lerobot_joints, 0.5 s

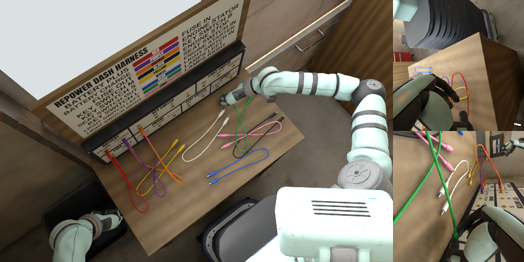R joints 52 67 -51 104 93 -40 -50, 557 -201 36, 58 -1 -82, 1 100 -1, 1, tips 15 28 91, 15 47 92, 5 38 53. L joints 58 103 -51 117 138 -70 -96, 446 343 144, 60 3 -80, 52 74 42, 10, tips 14 -23 90, 14 -56 91, 5 -36 63. Torso joints 208. Base. Camera 242 160 1075, 25 -18 -95, -60 -80 0
{"right_j1.pos": 51.9, "right_j2.pos": 67.5, "right_j3.pos": -51.3, "right_j4.pos": 104.5, "right_j5.pos": 93.0, "right_j6.pos": -40.5, "right_j7.pos": -50.3, "right_grip.pos": 2, "right_thumb_x.pos": 14.8, "right_thumb_y.pos": 28.1, "right_thumb_z.pos": 90.7, "right_index_x.pos": 15.5, "right_index_y.pos": 46.7, "right_index_z.pos": 91.9, "right_middle_x.pos": 5.3, "right_middle_y.pos": 37.7, "right_middle_z.pos": 52.8, "left_j1.pos": 57.9, "left_j2.pos": 102.7, "left_j3.pos": -51.0, "left_j4.pos": 116.8, "left_j5.pos": 138.3, "left_j6.pos": -69.7, "left_j7.pos": -95.7, "left_grip.pos": 13, "left_thumb_x.pos": 14.3, "left_thumb_y.pos": -23.0, "left_thumb_z.pos": 90.3, "left_index_x.pos": 14.4, "left_index_y.pos": -55.6, "left_index_z.pos": 91.2, "left_middle_x.pos": 5.3, "left_middle_y.pos": -36.4, "left_middle_z.pos": 62.7, "t1.pos": 208.2, "forward.pos": 0.0, "left.pos": 0.0, "turn_left.pos": 0.0}

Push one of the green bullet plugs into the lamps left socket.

{"right_j1.pos": 52.9, "right_j2.pos": 65.7, "right_j3.pos": -51.5, "right_j4.pos": 101.3, "right_j5.pos": 94.5, "right_j6.pos": -41.0, "right_j7.pos": -52.7, "right_grip.pos": 0, "right_thumb_x.pos": 17.0, "right_thumb_y.pos": 45.9, "right_thumb_z.pos": 80.1, "right_index_x.pos": 19.3, "right_index_y.pos": 31.0, "right_index_z.pos": 80.6, "right_middle_x.pos": 5.3, "right_middle_y.pos": 37.7, "right_middle_z.pos": 52.7, "left_j1.pos": 57.8, "left_j2.pos": 102.7, "left_j3.pos": -51.0, "left_j4.pos": 116.8, "left_j5.pos": 138.3, "left_j6.pos": -69.7, "left_j7.pos": -95.8, "left_grip.pos": 13, "left_thumb_x.pos": 14.1, "left_thumb_y.pos": -23.3, "left_thumb_z.pos": 90.1, "left_index_x.pos": 13.9, "left_index_y.pos": -55.6, "left_index_z.pos": 91.2, "left_middle_x.pos": 5.0, "left_middle_y.pos": -36.6, "left_middle_z.pos": 62.6, "t1.pos": 208.3, "forward.pos": 0.0, "left.pos": 0.0, "turn_left.pos": 0.0}
